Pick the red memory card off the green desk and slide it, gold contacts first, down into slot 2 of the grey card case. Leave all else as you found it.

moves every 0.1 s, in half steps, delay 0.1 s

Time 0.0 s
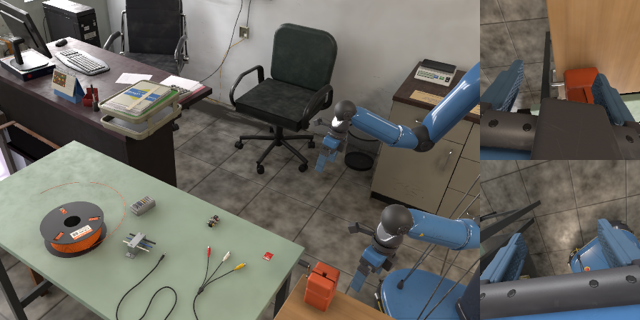C535 R585728564484599498558512580094e670698568 L594734438487599501426491433094e676700454

hold
L497482495499508502500
L493458488499522504500
L487442480496540507500
L479438473494556513500
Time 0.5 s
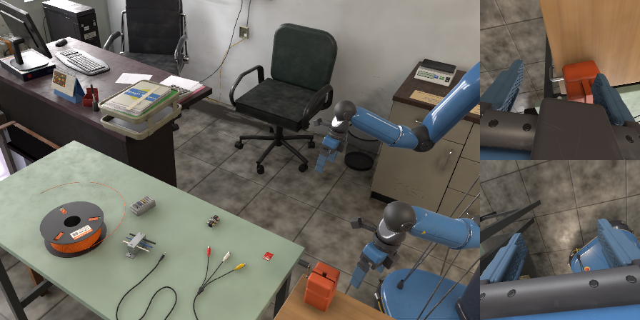C535 R585728564484599498558512580094e670698568 L593728437485599502419489443094e675699453

L476442468492564514500
L476446468492566514500
L476452468492566514500
L476454470489566516500
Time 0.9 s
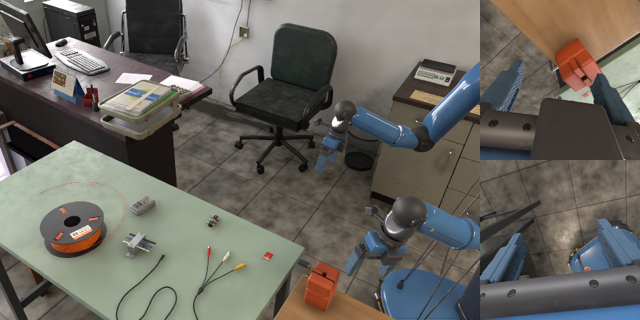C535 R585728564484599498558512580094e669698568 L587714429475597506403475495094e669695447

L475456472489564516500
L477456472489564516500
L476458474489564517500
L476458474488564519500
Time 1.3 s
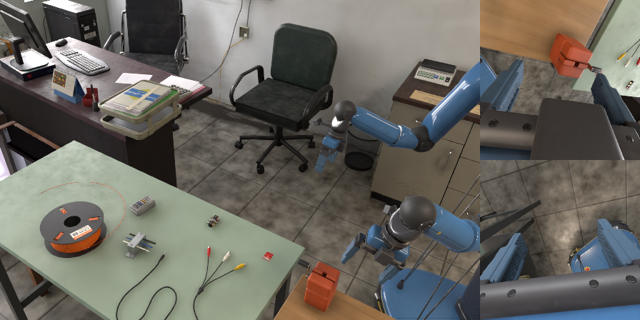C535 R585728564484599498558512580094e669698568 L582705423468594511414466538094e665692443

L478460475488564519500
L478460475486564521500
L478462475485564523500
L480464477485562523500
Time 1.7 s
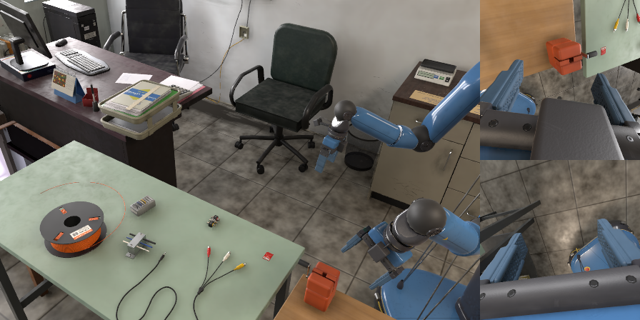C535 R585728564484599498558512580094e670698568 L576695417461590521455462581094e660685435

L482464478485562523500
L482464478486562525500
L484466476486560527500
L486470477484560526500
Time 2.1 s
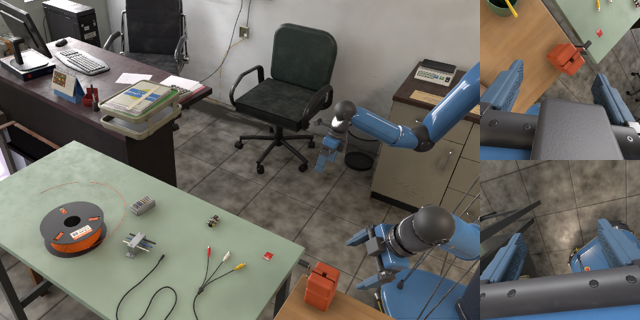C535 R585728564484599498558512580094e670698568 L572688412456584531505468595094e657679428

L488474478486556525500
L489480482489548524500
L492490485490536520500
L495500490492524514500
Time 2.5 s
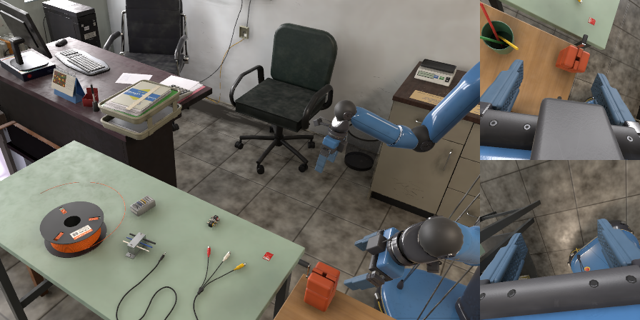C535 R585728564484599498558512580094e670698568 L570684408455580540545481588094e655674423

L497502495496514507500
L499502498
hold
L502500501500500500500
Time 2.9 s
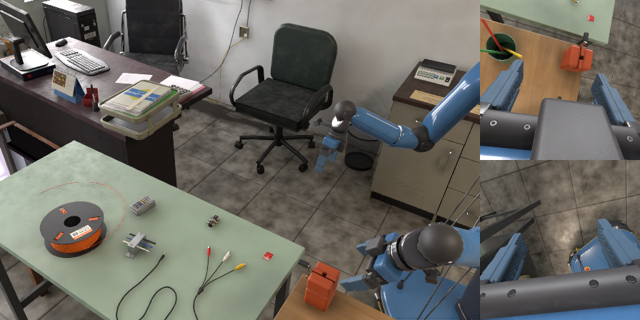C535 R585728564484599498558512580094e670698568 L569684407455579542551484585094e655674422

hold
R502494501 L500494500
R502482501e500484500 L500484500e500486500
R500468500e500468500 L500470500e502470501
R500456500e498458499 L502456501e500460500
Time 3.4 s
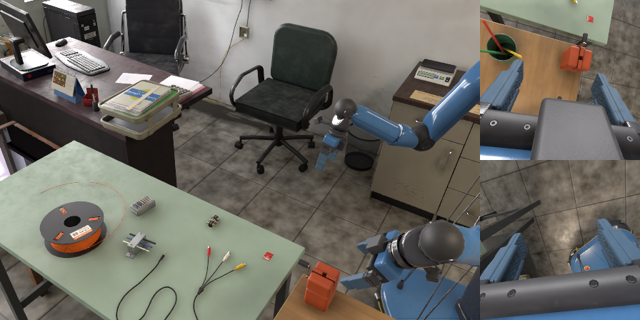C535 R585724564484599498558511580094e669695568 L569680407455579542551484585094e655670422

R502448501e496458499 L502448501e498456499
R500452500e498460499 L502452501e498458499
R500462500e500460500 L500460500e500462500
R500462500e500460500 L500462500e502462501
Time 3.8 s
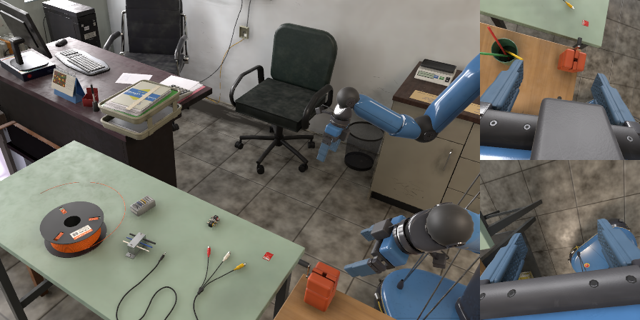C535 R585715564484599498558512580094e669688568 L569671407455579542551484585094e654663422

R500462500e500460500 L500462500e502462501
R500462500e500460500 L500462500e502462501
R502460501e500460500 L502458501e500462500
R502460501e500462500 L502460501e502462501
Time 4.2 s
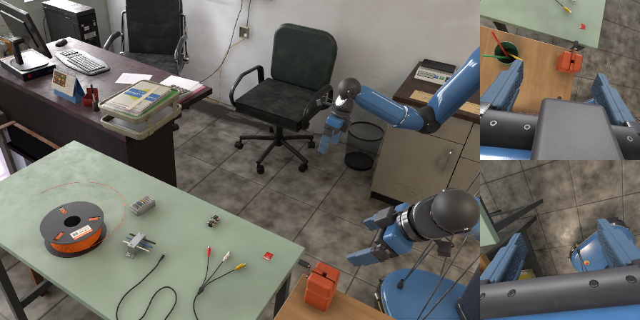C535 R585706564484599498558511580094e669679568 L569662407455579542551484585094e654654422

R500468500e502462501 L500468500e503466503
R500482500e504470499 L500482500e503474503
hold
hold
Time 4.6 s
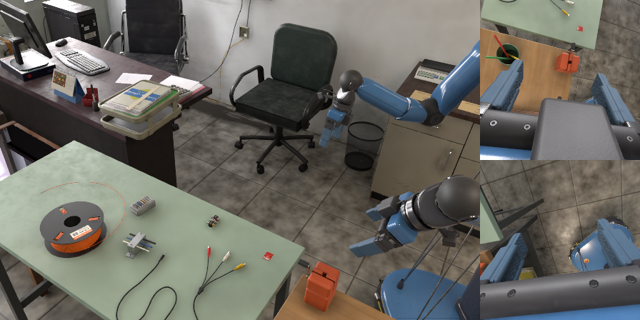C535 R585701564484599498558512580094e669671568 L569656407455579542551484585094e655646422

hold
hold
hold
hold
B502500499
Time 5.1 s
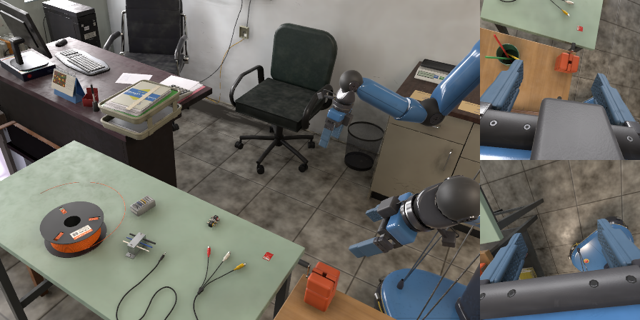C535 R585701564484599498558511580094e670671568 L569657407455579542551484585094e655646422

B505501497
B508502495
B511502493
L496502499500500500500 B513502492
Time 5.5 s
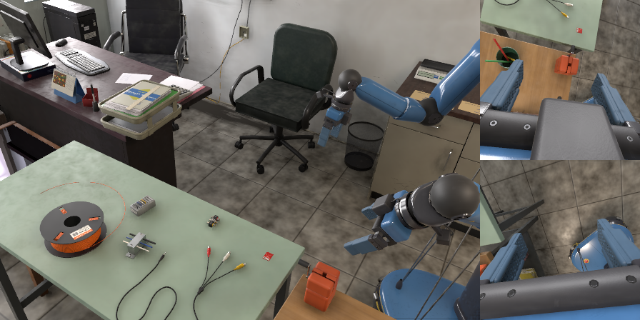C535 R583700565484599498559512580094e668671568 L566656408456579542552484584094e652646422

B515503490
B518504489
B520504487
B522504486
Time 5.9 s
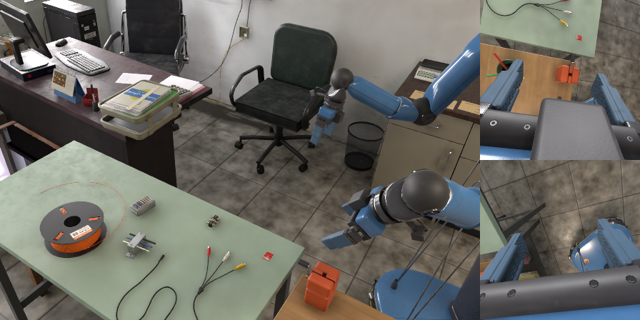C535 R578701569484599498562512578094e663671569 L555656412457579543554484582094e642646423

B524504485
B527504484
B528505482
B529505481
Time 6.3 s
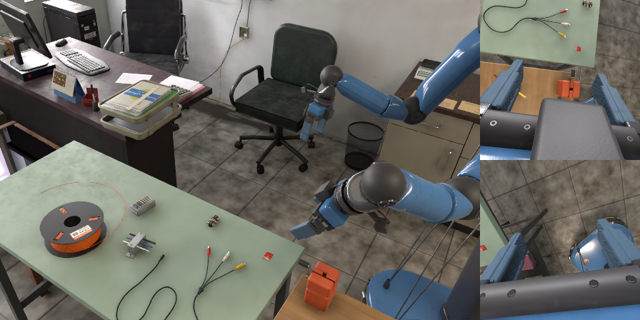C535 R569701574483599499566512575094e655671570 L539656419459579546558484580094e627646426

B530505481
B531506481
B532506480
B533506479
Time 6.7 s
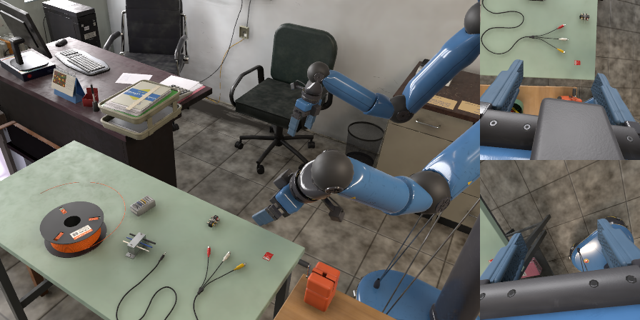C535 R559701581484599500570512571094e644671572 L519656428462579548563484576094e609646430

B534506479
B534506478
B533505479
B532506479
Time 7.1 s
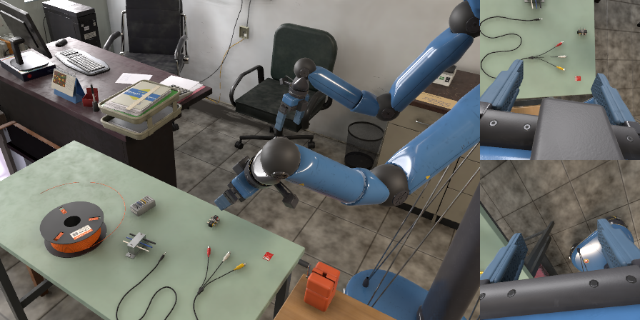C535 R549701590484599501575511566094e633671575 L498657440465579550568484571094e588646435

B532506480
B532506480
B531505481
B530505481
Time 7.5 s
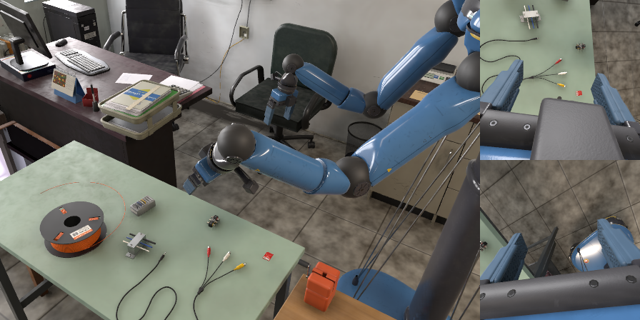C535 R540701599484599502579512561094e623671579 L480656452469579553572484567094e569646442

B528505482
B526505483
B525504484
B523504485
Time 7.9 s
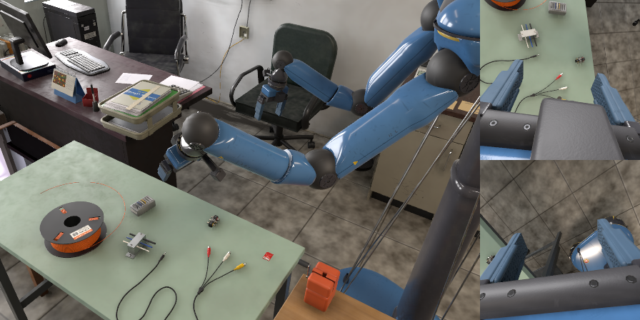C535 R532701607484599503582511556094e614671582 L464657464472579554576484563094e552646449

B521504487
B519504489
B516503490
B513502491
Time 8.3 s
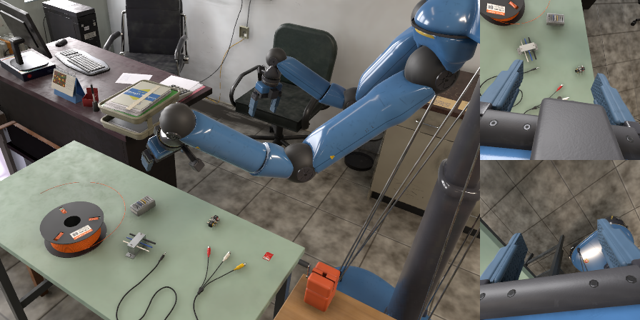C535 R526701613484599504584511553094e607671586 L453657473474579555578484560094e540646455

B511502493
B509502494
B506501496
B503500498
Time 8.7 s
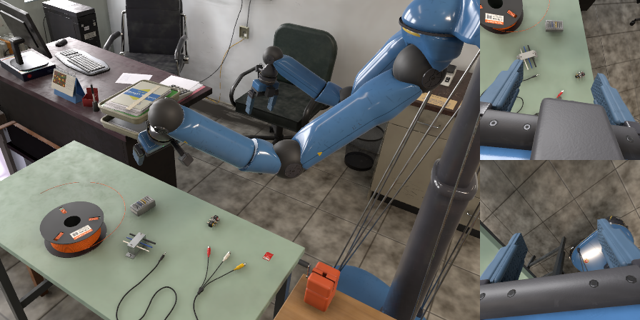C535 R524701617484599504585511551094e603671588 L448657479475579556580484558094e533646459

hold
hold
hold
hold
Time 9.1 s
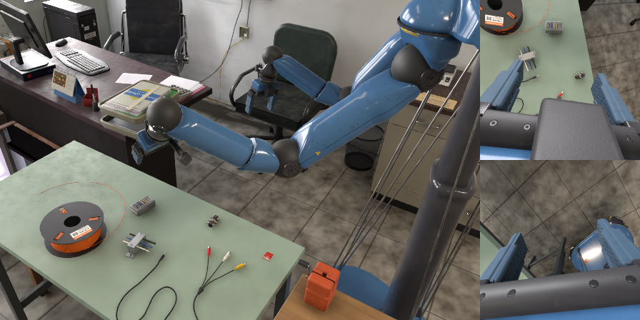C535 R524701617484599504585512551094e603671588 L448657479475579556580484558094e532646459

hold
hold
L514526496498510499460
L530556490496520501460
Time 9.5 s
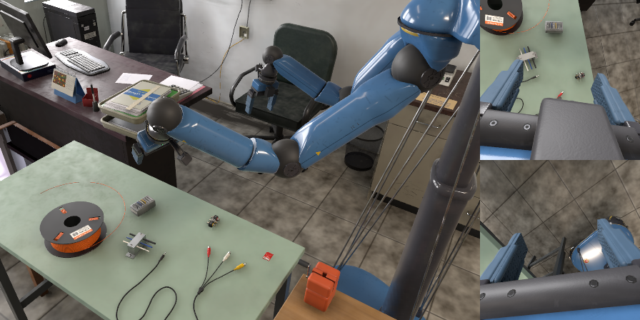C535 R524701617484599504585512551094e603671588 L449659478477580556582485556094e533647459

L544582486494528500460
L553596484494534500500
L560602487496534499460
L564600490498534499460
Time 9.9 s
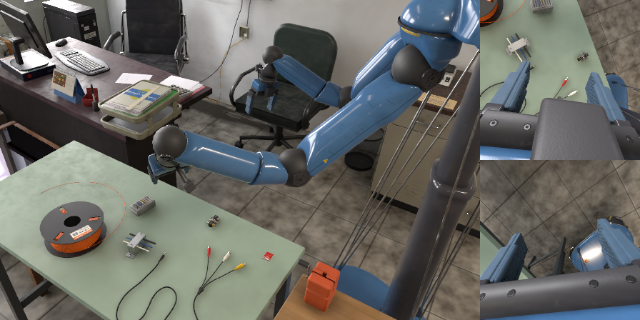C535 R524701617484599504585512551094e603671588 L460679475490582557593487535063e540655458

L569598493500534500473
L573594494502534501500
L576590497504534501500
L580588499504532501500
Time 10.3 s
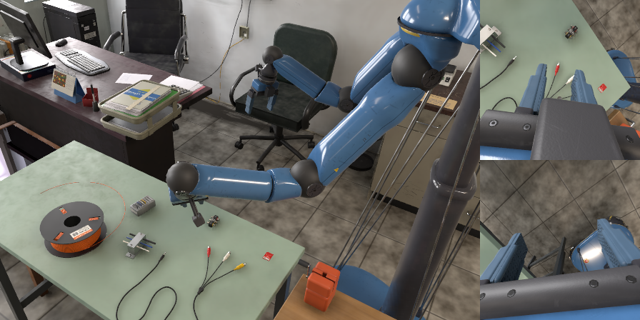C535 R524701617484599504585512551094e603671588 L474698474503581559598487512036e547661459

L584586500506532502500
L587582503510532501500
L588578507510530501500
L589576508512530501500
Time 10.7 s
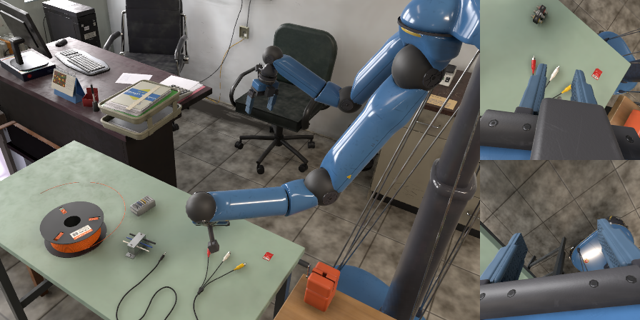C535 R524701617484599504585512551094e603671588 L493718474517577561598488487036e558669460

L591572510514530502500
L595572511513528504500
L594570513515526505500
L592568515516526503500
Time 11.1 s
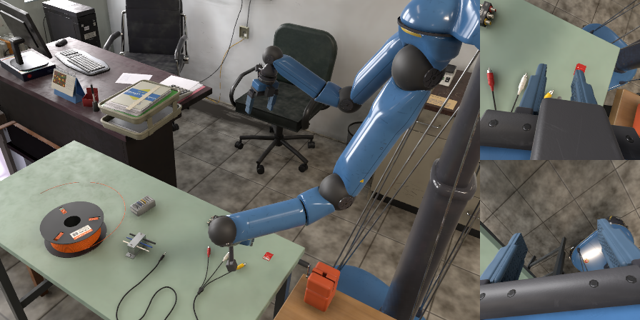C535 R524701617484599504585512551094e603671588 L516736477531570564592494462036e572675463

L580562513514522502500
L562556510512516501500
L539544508508510502500
L520532504
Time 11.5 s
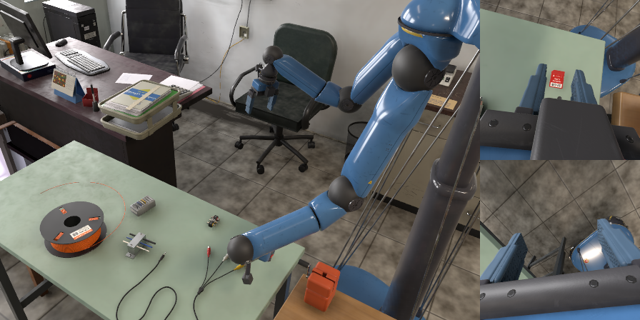C535 R524701617484599504585512551094e603671588 L529748479538565566587499450036e576677463

L508516502500502500500
L502504501
hold
hold
L495516503
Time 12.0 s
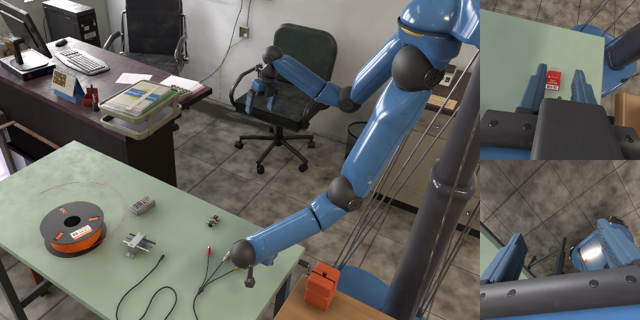C535 R524701617484599504585512551094e603671588 L531751480539564566586500449036e576677463

L489530507
L492528506
L498520501
L499514498
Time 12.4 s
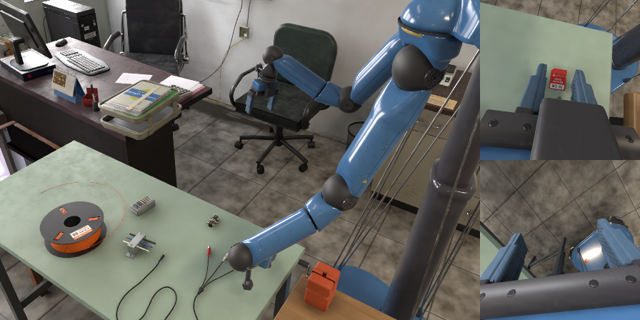C535 R524701617484599504585512551094e603671588 L530756481539564566586500449036e571675462

L501510498
hold
hold
L500506500
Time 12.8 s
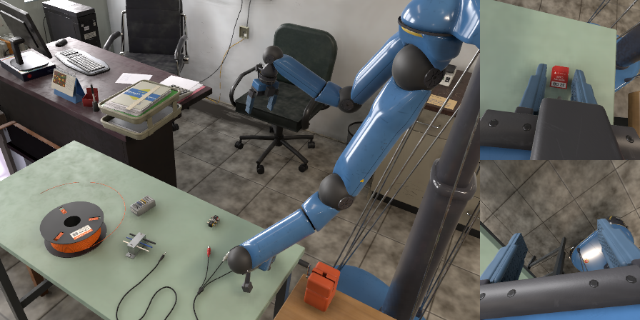C535 R524701617484599504585512551094e603671588 L530758481539564566586500449036e569674462

hold
hold
L501504498
L501502498500500500464
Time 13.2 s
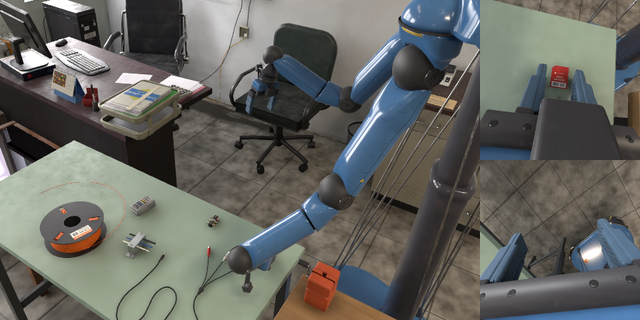C535 R524701617484599504585512551094e603671588 L530758481539564566586500449036e569674461

hold
hold
L501502498498500501500
hold
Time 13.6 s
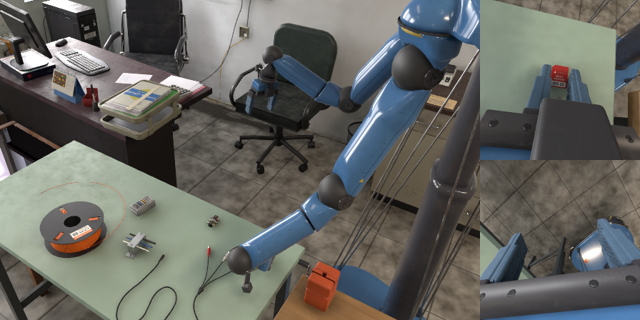C535 R524701617484599504585512551094e603671588 L529758481539564566586500449023e568674461

hold
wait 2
L499490498492492491500
L493478494485480481500
L488472492477470470500
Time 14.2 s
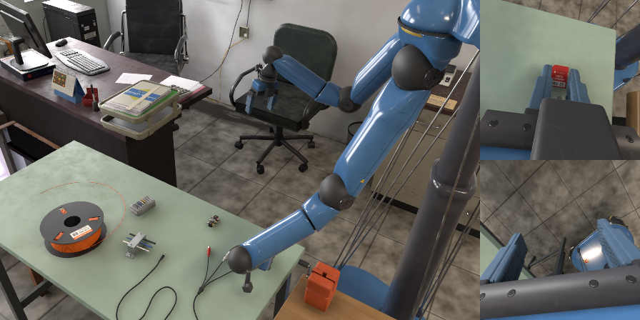C535 R524701617484599504585512551094e603671588 L529757480539565565587496451023e570675462

L484474489472462462500
L481476488468458459500
L481478488466456459500
L483480489466454461500
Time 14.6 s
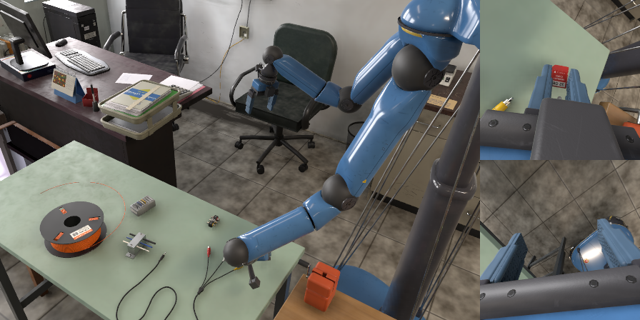C535 R524701617484599504585512551094e603671588 L526751478539568562592465481023e571675462

L483480489468454461500
L483482489468454461500
L483482489467454463500
L484484489468452466500
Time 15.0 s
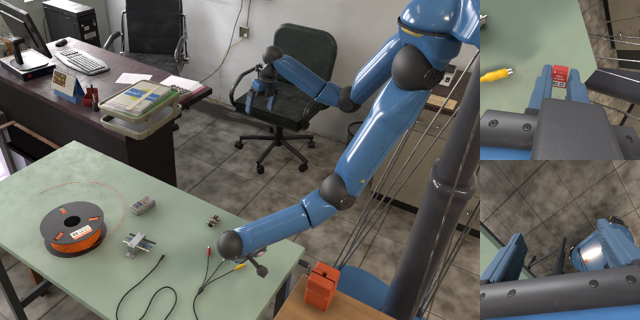C535 R524701617484599504585512551094e603671588 L522747475539572558576440525023e570675463

L484484489468450466500
L483484489468450466500
L482484490468450466500
L483484489468450466500
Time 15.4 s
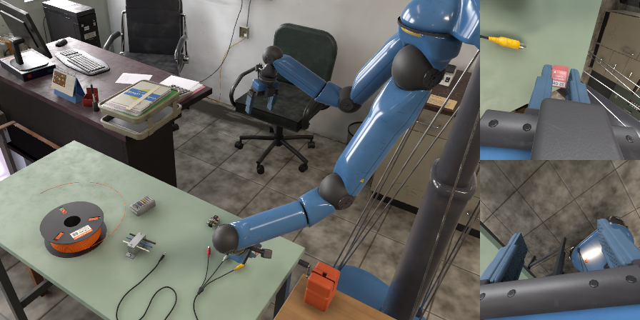C535 R524701617484599504585512551094e603671588 L518743473537576554541435564023e569674462

L484486489468450468500
L484486489467448469500
L484486489469446470500
L484486491469446470500
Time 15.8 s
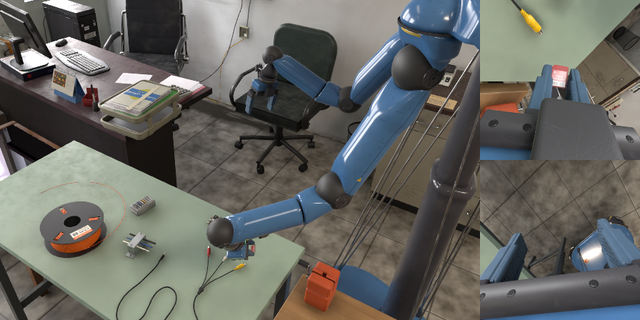C535 R524701617484599504585512551094e603671588 L513740470536580548490452587023e567673462

L484488489469446470500
L484490489471446473500
L484490491470446474500
L488494492473452477500
